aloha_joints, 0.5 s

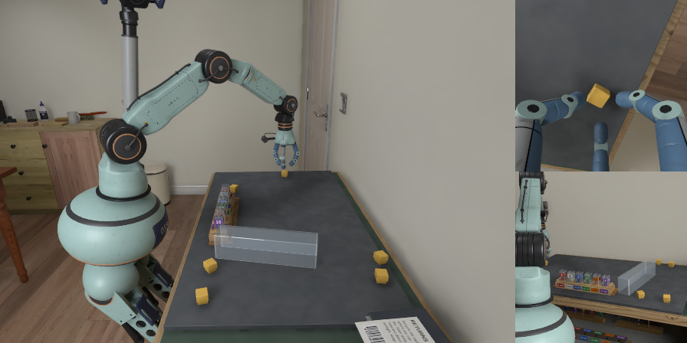R joints -33 44 73 -5 57 -40, 503 331 69, 0 0 -100, 26 97 0, 41, tips 0 -28 146, 25 14 147, -25 14 147. Torso joints 274. Base. Camera 392 -961 529, 0 93 -36, 100 0 -2
[-0.571, 0.765, 1.267, -0.093, 0.992, -0.691, 0.29, 0.000, -0.028, 0.146, 0.025, 0.014, 0.147, -0.025, 0.014, 0.147, 0.274, 0.000, 0.000, 0.000]

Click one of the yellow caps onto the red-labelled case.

[-0.562, 0.784, 1.286, -0.088, 0.944, -0.692, 0.29, 0.000, -0.029, 0.147, 0.025, 0.015, 0.147, -0.025, 0.014, 0.147, 0.274, 0.000, 0.000, 0.000]
